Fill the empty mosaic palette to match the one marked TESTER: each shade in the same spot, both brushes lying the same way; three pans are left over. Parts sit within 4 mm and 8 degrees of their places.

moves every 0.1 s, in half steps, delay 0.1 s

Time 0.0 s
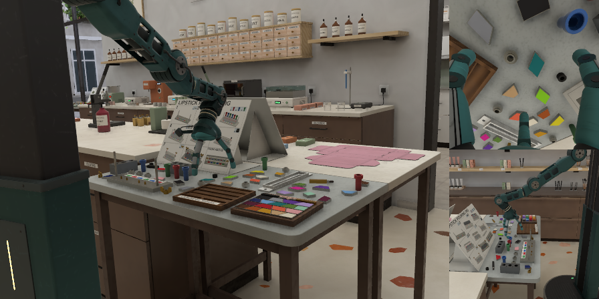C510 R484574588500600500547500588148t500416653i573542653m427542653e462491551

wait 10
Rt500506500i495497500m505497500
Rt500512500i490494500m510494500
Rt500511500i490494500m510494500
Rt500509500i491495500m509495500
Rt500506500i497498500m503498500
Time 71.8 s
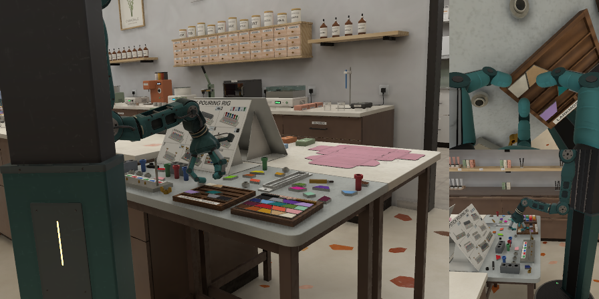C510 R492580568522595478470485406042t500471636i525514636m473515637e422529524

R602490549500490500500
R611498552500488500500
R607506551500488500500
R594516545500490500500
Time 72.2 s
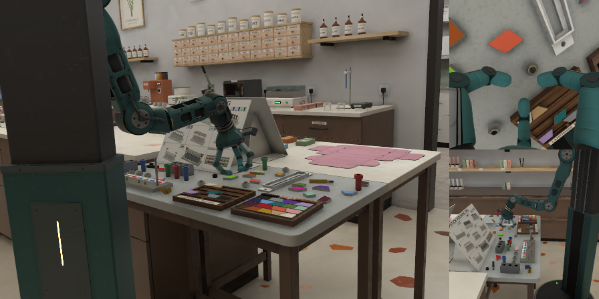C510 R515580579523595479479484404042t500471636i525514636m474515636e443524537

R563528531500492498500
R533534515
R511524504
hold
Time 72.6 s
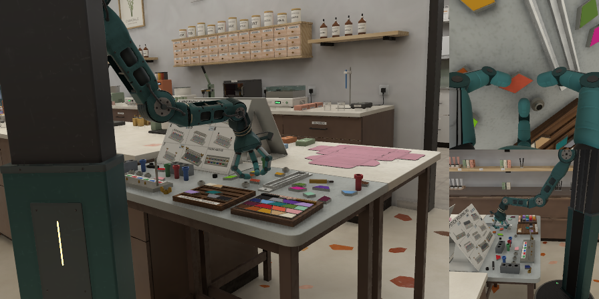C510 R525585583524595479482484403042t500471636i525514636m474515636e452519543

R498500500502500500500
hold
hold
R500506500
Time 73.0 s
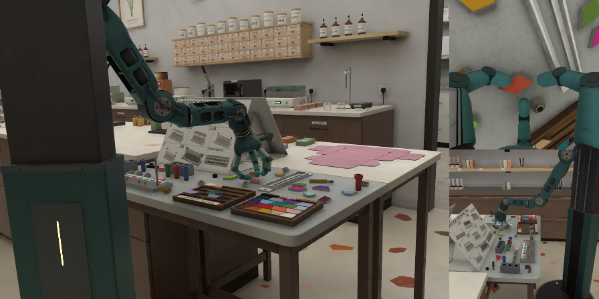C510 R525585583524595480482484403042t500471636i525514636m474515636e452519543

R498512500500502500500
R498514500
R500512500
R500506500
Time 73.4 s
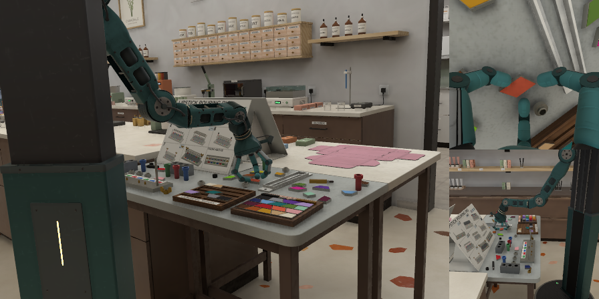C510 R525588583524595480481484403042t500471636i525514636m474515636e453519543

hold
Rt500503500i498499500m502499500
Rt500505500i496498500m507496500
Ri496498500m504498500
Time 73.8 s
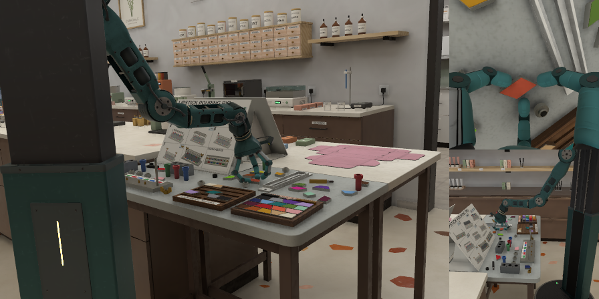C510 R524588583524595480481484403037t500474636i524514636m477514636e452519543

Rt500503500i496498500m504498500
Rt500503500i496498500m504498500
Rt500499500i496498500m501499500
Rt500500499i498499499m503498498
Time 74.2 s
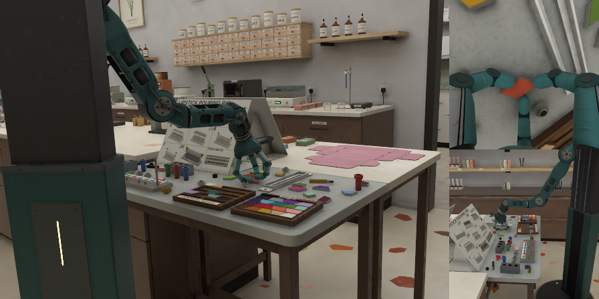C510 R524588583524595480481484403030t500476637i519511636m479512637e452519543

Rt500503497i496498497m506497496
R500498500t500505497i495497496m507496495
R495480495
R486462486t500507497i496498498m509495496
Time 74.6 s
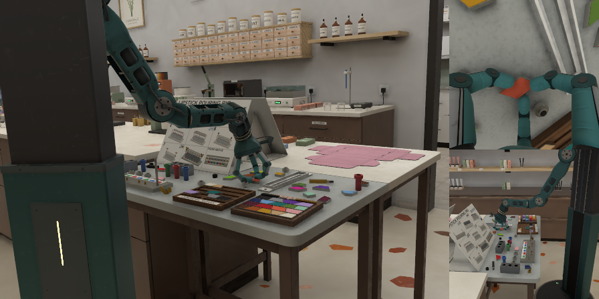C510 R524587583524595480481484403026t500475636i514508633m480512636e452519542

R467456469
R448464449500498500500
R434480437
R429494430
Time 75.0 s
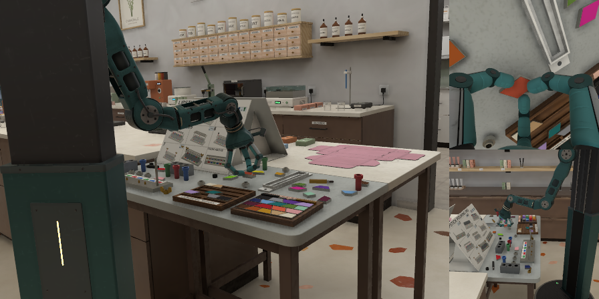C510 R514579573524595481482485403024t500475637i512507632m480511637e440525534

R427500428498498500500
R427502430
R429502434
R439504440
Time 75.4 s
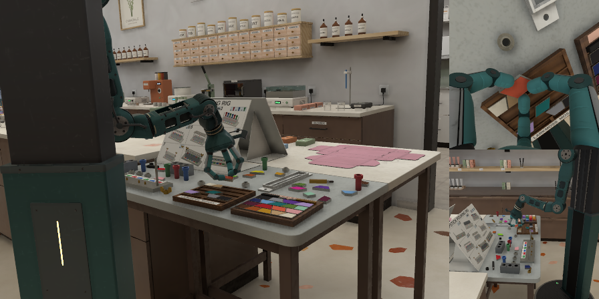C510 R500579560525595481483485403024t500475637i512507632m480511637e426529525

R457512458500498502500
R476520477
R491516491498500500500
hold
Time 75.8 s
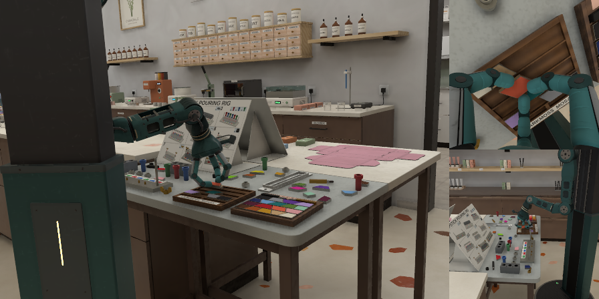C510 R492582552524595481484485402024t500475637i512507632m480511637e414529519

hold
hold
R498500500500506500500
R498500502500512500500m508494495
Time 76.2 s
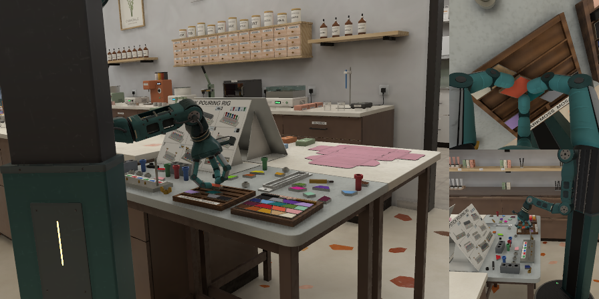C510 R492582552524595480482485403024t500475637i512507632m480511637e414529519

R498504500500510500500m508494495
R500506500m508494495
R500506500m508494495
R500506500t500506497m506495496
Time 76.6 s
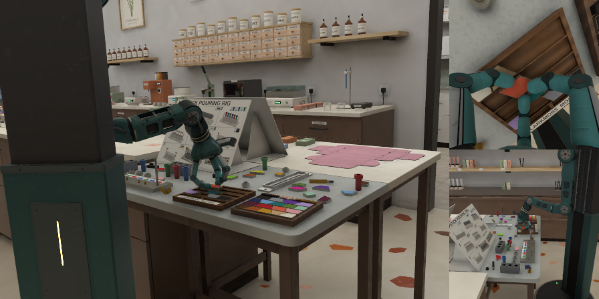C510 R491583552523595479478484404024t500475637i512507632m480511637e414529519

Rt500502499m502498499
Rt500499500m499500500
Rt500498500i501501500m499501500
Rt500497500i502501500m498501500
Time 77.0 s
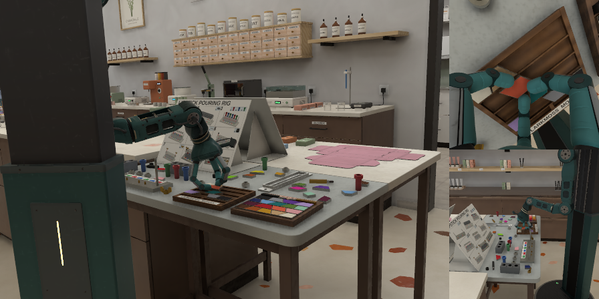C510 R491584552523595479478484404025t500475637i512507632m480512637e414529519

Rt500497500i504502501m497502500
Rt500496500i505503501m497502500
hold
Rt500497500
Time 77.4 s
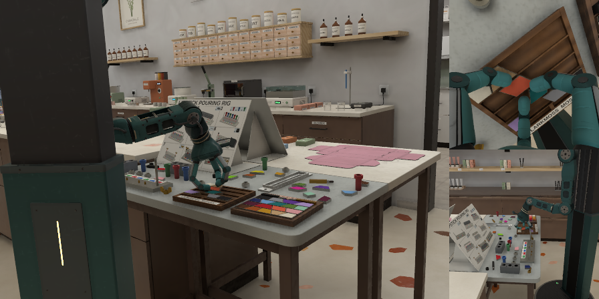C510 R491584552523595479478485404034t500471637i517510633m477513637e414529519

hold
hold
Rt500499500
hold
hold
hold
hold
Rt500500501
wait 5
Rt500501501
hold
hold
Rt500499500
Rt500499500
hold
R500500500
R500498500
hold
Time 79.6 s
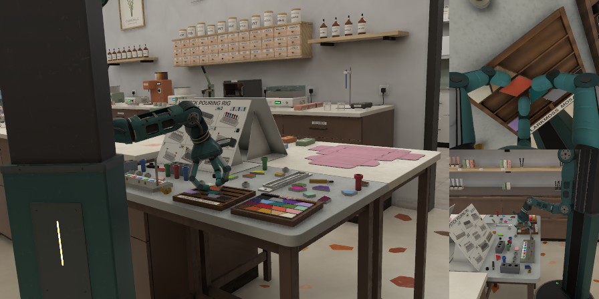C510 R491583552523595479478485404035t500470637i518510633m476514637e414529519

Rt500501500i502501501
Rt500502499i504502502
Rt500503499i504503502
Ri504502502m500500499
R500496500
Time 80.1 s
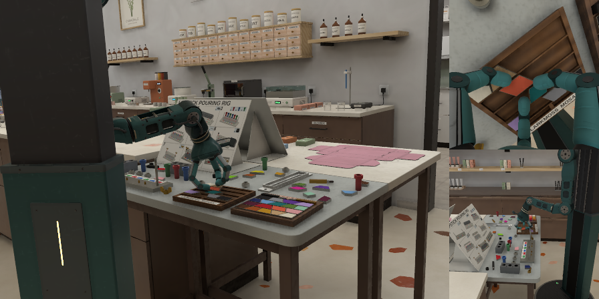C510 R491583552523595479478484404037t500472637i521512635m476514637e414529519

R500480500
R500464500
R500454500i501500501
R500456500
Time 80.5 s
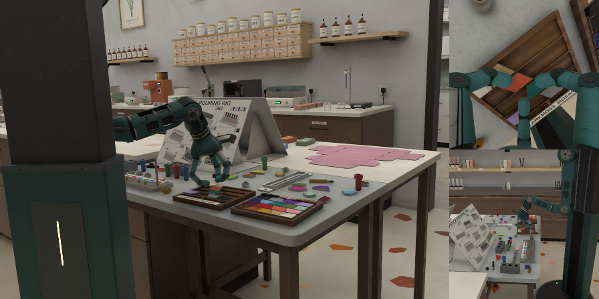C510 R491578552523595480478485404037t500473636i523513636m476514636e415529519

R500474500
R500492500
hold
hold
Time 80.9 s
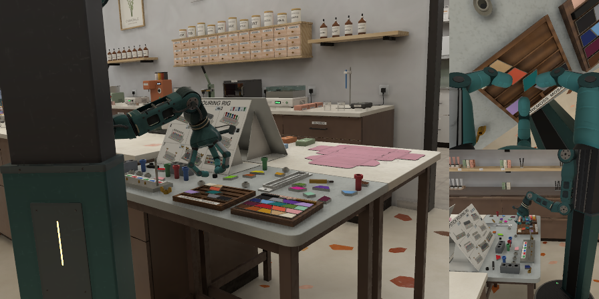C510 R491573552523595479478485404038t500473636i523514636m476514636e415529520

Rt500503502i499500502m501500502
Rt500516507i497498511m503498511
Rt500534509i494497520m506496520
Rt500548501i494497521m506497521
Rt500543492i494496512m506496513
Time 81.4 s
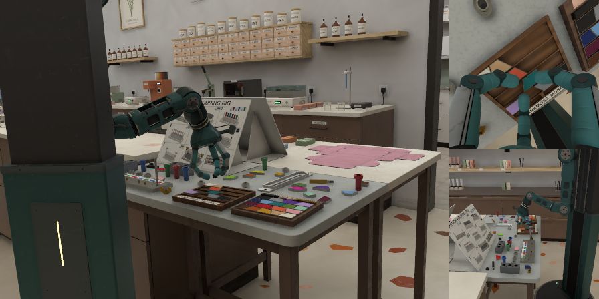C510 R491573552523595479478484404019t500497647i522513654m478513653e415529520

hold
Rt500511494i495497500m505497500
Rt500501500i497498499m503498498
Rt500494504i490494490m505497491
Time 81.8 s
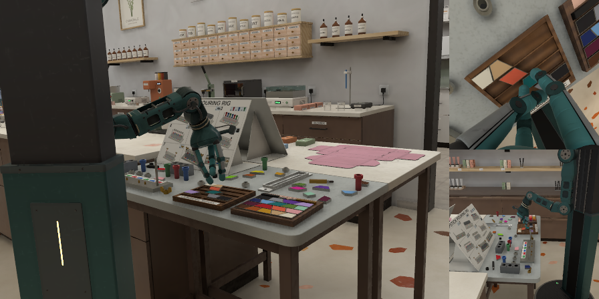C510 R491573552523595479478484404031t500531638i517510661m483510662e415529520

Rt500483510i494497475m504498475
Rt500477512i502501460m501499460
Rt500480509i511506463m493504462
Rt500481510i507504477m497502476
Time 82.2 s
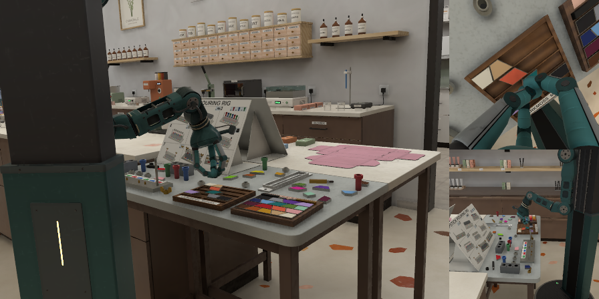C510 R491573552523595479478484404015t500524641i509505639m490506638e415529520

Rt500485509i501501486m500500484
Rt500491503m497502497
Ri501501497m497502498
R496488503
